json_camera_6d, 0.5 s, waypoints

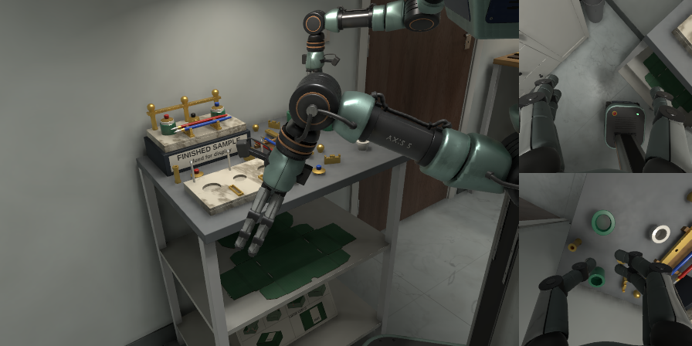R 193 -273 1383, 6 89 46, -46 43 -77, 26, tips 0 -22 146, 12 21 146, -12 21 146. L -1 79 697, -35 78 52, 23 -47 85, 126, tips 0 75 145, 12 -74 147, -12 -74 147. Base. Camera 534, -6 -88 -46
{"right": {"position": [0.193, -0.273, 1.383], "rotation": [0.884, 0.168, -0.437, -0.464, 0.431, -0.774], "gripper": 0.026, "thumb": [0.000, -0.022, 0.146], "index": [0.012, 0.021, 0.146], "middle": [-0.012, 0.021, 0.146]}, "left": {"position": [-0.001, 0.079, 0.697], "rotation": [-0.907, -0.421, 0.016, 0.231, -0.466, 0.854], "gripper": 0.126, "thumb": [0.000, 0.075, 0.145], "index": [0.012, -0.074, 0.147], "middle": [-0.012, -0.074, 0.147]}, "base": [0.000, 0.000, 0.000]}

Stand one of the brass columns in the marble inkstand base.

{"right": {"position": [0.236, -0.262, 1.459], "rotation": [0.549, 0.360, -0.754, -0.833, 0.305, -0.461], "gripper": 0.027, "thumb": [0.000, -0.022, 0.146], "index": [0.012, 0.022, 0.147], "middle": [-0.012, 0.022, 0.147]}, "left": {"position": [-0.001, 0.079, 0.697], "rotation": [-0.907, -0.421, 0.016, 0.231, -0.465, 0.855], "gripper": 0.126, "thumb": [0.000, 0.075, 0.145], "index": [0.012, -0.074, 0.147], "middle": [-0.012, -0.074, 0.147]}, "base": [0.000, 0.000, 0.000]}
